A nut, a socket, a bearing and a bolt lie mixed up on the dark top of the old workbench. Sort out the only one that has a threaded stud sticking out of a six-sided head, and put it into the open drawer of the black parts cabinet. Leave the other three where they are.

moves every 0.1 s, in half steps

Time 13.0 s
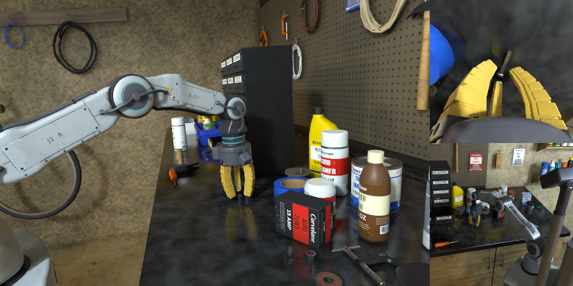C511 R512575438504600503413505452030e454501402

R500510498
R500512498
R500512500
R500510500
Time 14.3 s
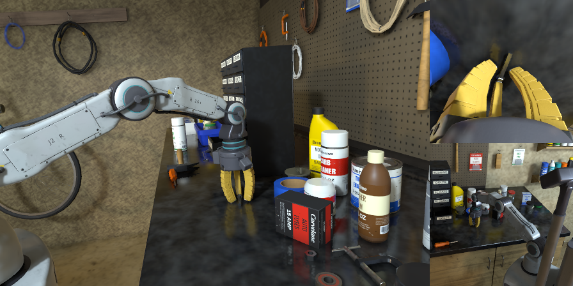C511 R512578438504600503413505452030e455502402

hold
R500504498500500500477
R500506498
hold
hold
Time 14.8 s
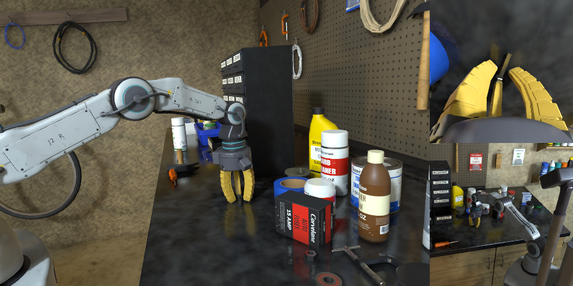C511 R512578438504600502413504452025e455502402

R504506500
hold
hold
hold
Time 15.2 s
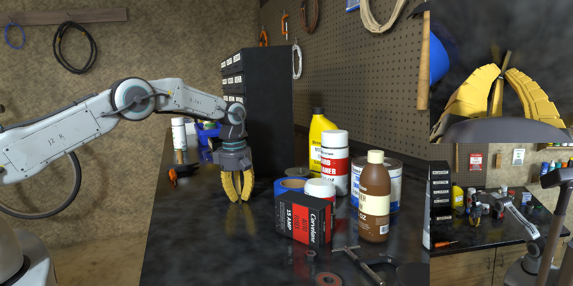C511 R512578438504600502413505452011e455502402

hold
hold
R500488500
R500470502500500498500
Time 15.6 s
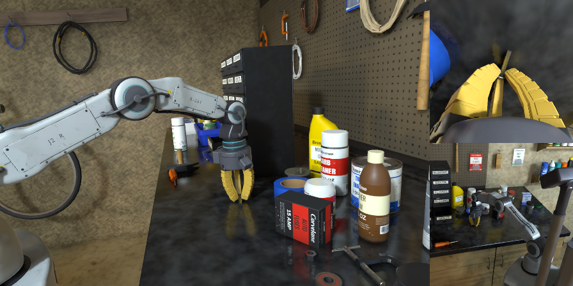C511 R512578438504600502413505452010e455502402

R500444506504500492500
R497428510509500486500
R497424516515500479500
R497430520519502473500
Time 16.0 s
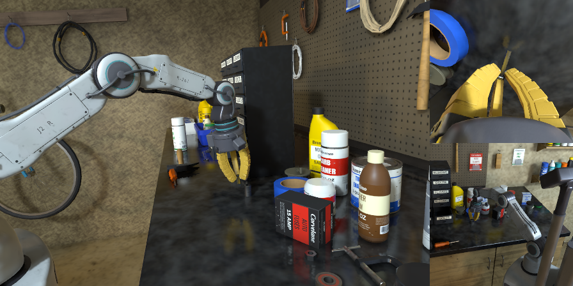C511 R512562441517598511414520453010e449490399

R495434526522502471500
R494436530524500471500
R494438536524500471500
R494442540526500471500
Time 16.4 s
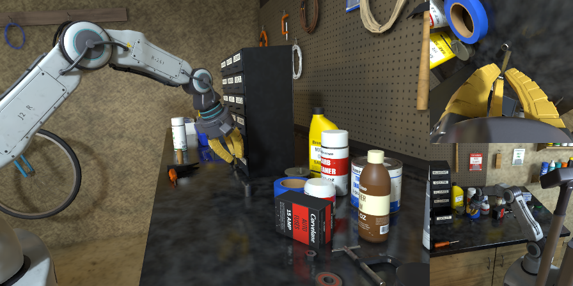C511 R511548448538588527421546459010e437475395

R492446546528500471500
R489448551527498473500
R486446565523498481500
R482444581521498491500
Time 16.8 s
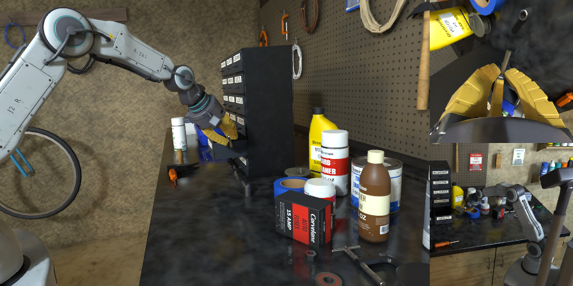C511 R509538459551576541430564468010e430469394

R479448593516498499500
R479458597510496505500
R481472595508496506500
R485484587508498506500
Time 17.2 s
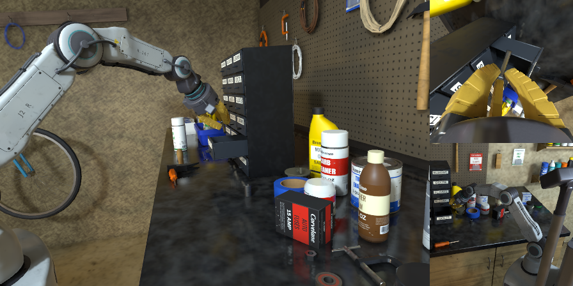C511 R504529481548572550429565473010e429474402

R490496576506498506500
R495504564504498504500
R500510544504498502500
R500512528
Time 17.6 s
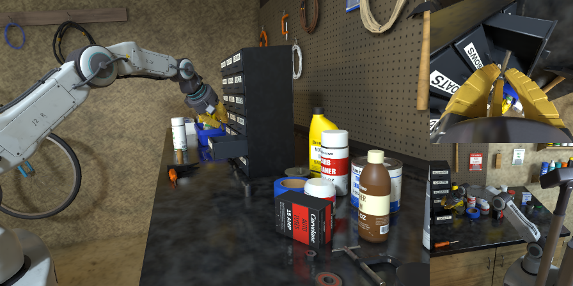C511 R504530494545573552428564474010e433483411

R501506512
hold
hold
hold
R508512496500504506500
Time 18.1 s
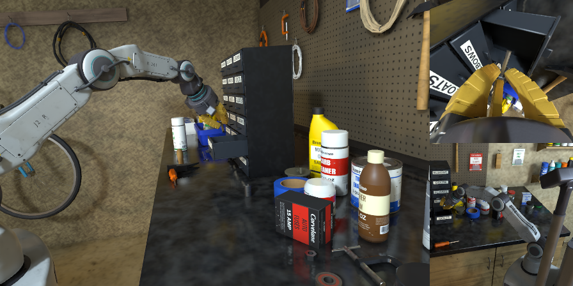C511 R504531495545572552428564474010e433485412

R516526497497510512500
R524540499495512514500
R526546503495510512500
R528550507498506506500
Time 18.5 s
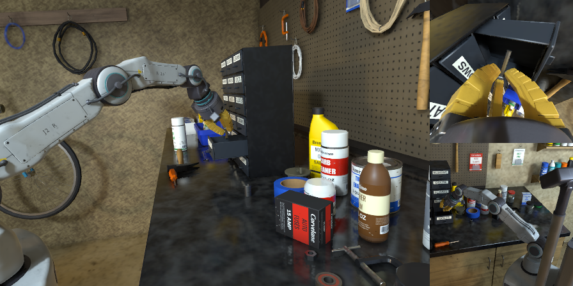C511 R508538495542578547420556478010e439496417

R528548509
R523542511502498494500
R519534511502496492500
R516524509503494490500
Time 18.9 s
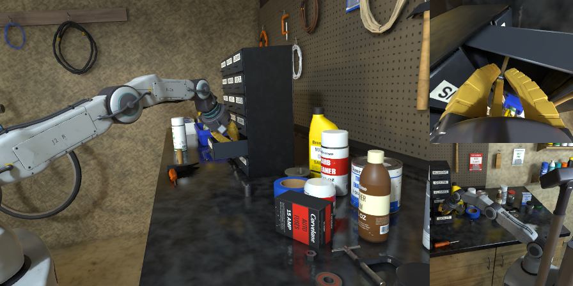C511 R513548498543577548422558477010e442506419

R514520507503494490500
R510514505502496492500
R506510504502496494509
R504504502
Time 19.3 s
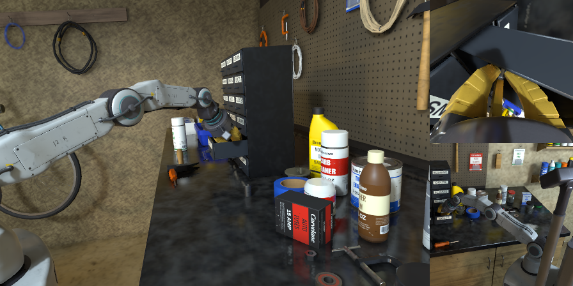C511 R515552500546573550426563476011e442507420

hold
hold
hold
hold
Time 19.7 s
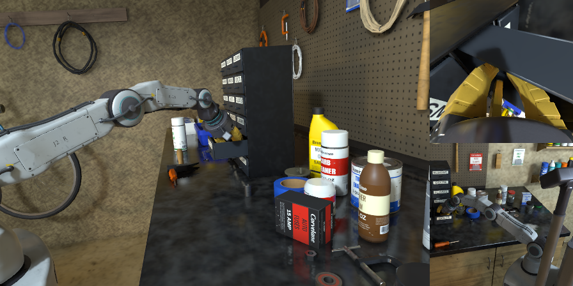C511 R515552500546573551427563475020e443507420

hold
hold
R496492494500502504500
R491482489500506508500
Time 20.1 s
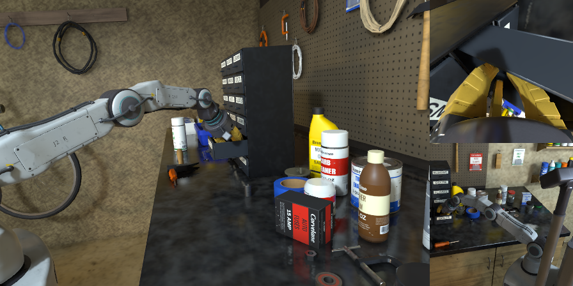C511 R515552500546574550426563476020e443507420

R485470485497508510500
R479462481497506512500
R473450481497504510500
R469440482500500504540
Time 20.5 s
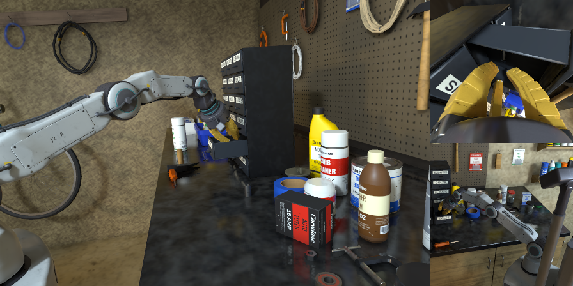C511 R511544496542578547420556478020e441502418

R467436486502492494540
R464434490505486486540
R460434494503486486539
R458438494502490492500
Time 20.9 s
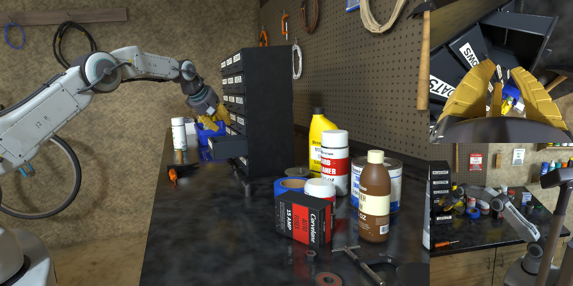C511 R503529495544573552427563474039e433485412

R456450490500494498500
R457462484498496500500
R465474482498496502500
R475484487
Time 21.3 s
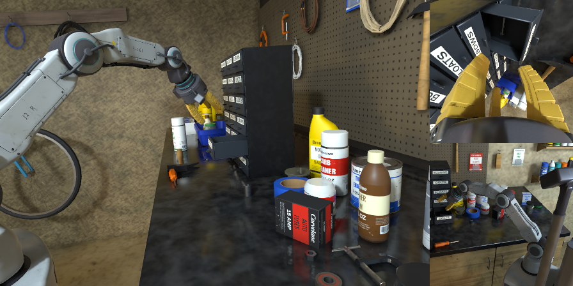C511 R494521492543573553428563471062e426476407

R486494493
hold
R500500498
hold
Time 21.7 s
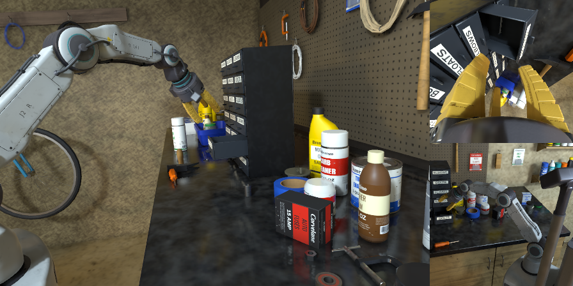C511 R492520491542573553428563470062e425474406

hold
hold
hold
hold
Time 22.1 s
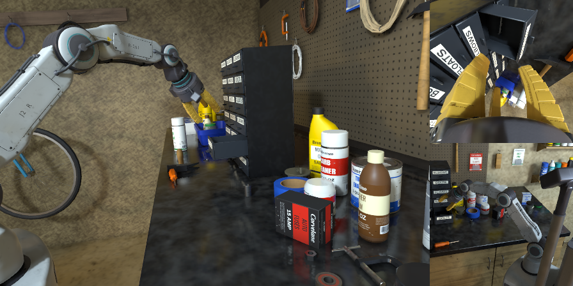C511 R492520491542573553428563470062e425474406

hold
hold
hold
hold
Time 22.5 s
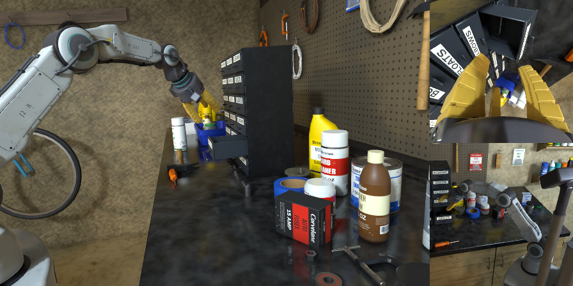C511 R492520491542573553428563470062e425474406

done
